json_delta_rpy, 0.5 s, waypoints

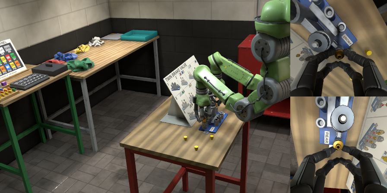R 422 -196 64, 0 -1 -100, 99 16 0, 14, tips 17 -14 145, 18 15 145, -18 7 146, -18 -4 146. L 425 14 64, 0 0 -100, -72 69 0, 16, tips 20 18 145, 18 -14 145, -18 -6 145, -18 5 146. Base. Camera -117 1403 882, 49 -77 -41, -86 -50 -9

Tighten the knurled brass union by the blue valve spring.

{"right": {"position": {"x": -1.0, "y": 8.7, "z": 0.6}, "rotation": {"roll": 0.5, "pitch": 0.3, "yaw": 0.2}, "grip": 0.24, "thumb": {"thumb_x": 1.0, "thumb_y": -10.4, "thumb_z": 0.5}, "index": {"index_x": 0.0, "index_y": 9.7, "index_z": 1.1}, "middle": {"middle_x": 0.0, "middle_y": 11.9, "middle_z": 0.0}, "ring": {"ring_x": 0.0, "ring_y": -11.7, "ring_z": -0.2}}, "left": {"position": {"x": 3.6, "y": 6.4, "z": 0.6}, "rotation": {"roll": 0.1, "pitch": -0.3, "yaw": 0.1}, "grip": 0.26, "thumb": {"thumb_x": -0.9, "thumb_y": 9.0, "thumb_z": 1.0}, "index": {"index_x": 0.0, "index_y": -8.7, "index_z": 0.3}, "middle": {"middle_x": 0.0, "middle_y": -11.9, "middle_z": 0.6}, "ring": {"ring_x": 0.0, "ring_y": 11.5, "ring_z": 0.1}}, "base": {"forward": 0.1, "left": 1.0, "turn_left": 0.1}}
